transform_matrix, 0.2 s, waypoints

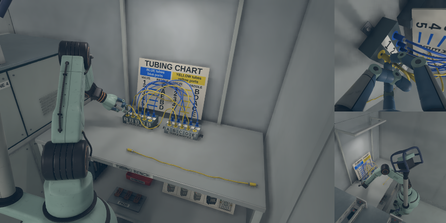R 561 94 77, 46 -62 -64, 14 -66 74, 17, tips 0 28 100, 10 2 144, -12 1 144. Base. Camera -447 -423 712, 84 22 -49, 28 -96 4
matrix: 0.877 0.137 0.461 0.561 0.428 -0.658 -0.619 0.094 0.219 0.740 -0.636 0.077; gripper: 0.017; thumb: 0.000 0.028 0.100; index: 0.010 0.002 0.144; middle: -0.012 0.001 0.144
base: 0.000 0.000 0.000

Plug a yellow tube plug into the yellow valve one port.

matrix: 0.877 0.139 0.459 0.560 0.428 -0.658 -0.619 0.094 0.216 0.740 -0.637 0.069; gripper: 0.003; index: -0.005 -0.001 0.135; middle: 0.004 -0.001 0.136
